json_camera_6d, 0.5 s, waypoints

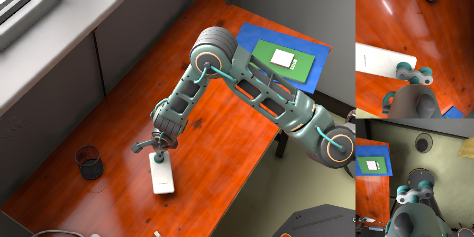R 733 -354 1470, 1 58 81, 99 13 -10, 40. L -62 104 1550, -17 37 91, -14 -93 35, 0. Camera 1414, -1 -58 -81
{"right": {"position": [0.733, -0.354, 1.470], "rotation": [0.170, -0.804, 0.571, 0.986, 0.134, -0.104], "gripper": 0.040}, "left": {"position": [-0.062, 0.104, 1.550], "rotation": [-0.976, 0.072, -0.207, -0.143, -0.925, 0.351], "gripper": 0.000}}

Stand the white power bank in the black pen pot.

{"right": {"position": [0.733, -0.354, 1.470], "rotation": [0.169, -0.804, 0.570, 0.986, 0.134, -0.104], "gripper": 0.040}, "left": {"position": [-0.134, 0.059, 1.479], "rotation": [-0.823, 0.296, -0.485, -0.243, -0.955, -0.170], "gripper": 0.000}}
